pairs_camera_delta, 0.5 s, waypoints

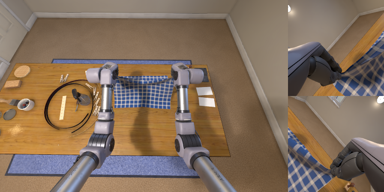R 195 -139 788, 1 24 97, -32 -92 23, 0, tips 12 40 124, 21 50 126, 5 51 125, -11 47 122, -28 49 109. L -186 -143 787, 0 24 97, -32 92 -23, 0, tips 13 -39 124, 21 -51 126, 5 -51 126, -11 -47 122, -28 -48 109. Base. Head 0 66. Camera 910, 0 -41 -91

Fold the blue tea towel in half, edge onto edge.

R: position x=+0 y=-92 z=-59 rotation rx=+6.7 ry=-0.9 rz=-3.0 thumb thumb_x=+8 thumb_y=+39 thumb_z=-22 index index_x=-2 index_y=-23 index_z=-12 middle middle_x=+0 middle_y=-12 middle_z=-6 ring ring_x=+0 ring_y=+0 ring_z=+0 little little_x=+0 little_y=+1 little_z=+0 | L: position x=+0 y=-91 z=-59 rotation rx=+6.9 ry=+0.7 rz=+3.0 thumb thumb_x=+8 thumb_y=-38 thumb_z=-21 index index_x=-2 index_y=+24 index_z=-12 middle middle_x=+0 middle_y=+13 middle_z=-7 ring ring_x=+0 ring_y=+0 ring_z=+0 little little_x=+0 little_y=+0 little_z=+0 | base forward=+0 left=+0 turn_left=+0.0
